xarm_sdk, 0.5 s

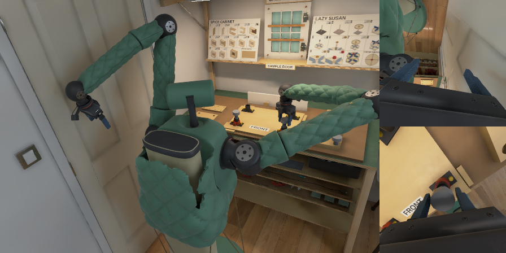R 649 -255 119, 0 0 -100, -47 -88 0, 60. L -119 424 427, 32 12 -94, 6 99 15, 110. Base. Camera -765 -585 991, 69 51 -51, 52 -84 -14
right.set_servo_cartesian([648.9, -255.5, 119.2, -179.9, 0.2, -27.9])
right.set_gripper_position(460)
left.set_servo_cartesian([-119.4, 424.4, 426.7, 171.1, 18.3, 173.7])
left.set_gripper_position(850)
base.move(0.0, 0.0, 0.0)

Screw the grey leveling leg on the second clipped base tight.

right.set_servo_cartesian([648.8, -255.9, 120.0, -179.7, 0.1, 34.8])
left.set_servo_cartesian([-119.2, 424.2, 426.6, 171.1, 18.3, 173.7])
base.move(-0.1, -0.1, 0.0)
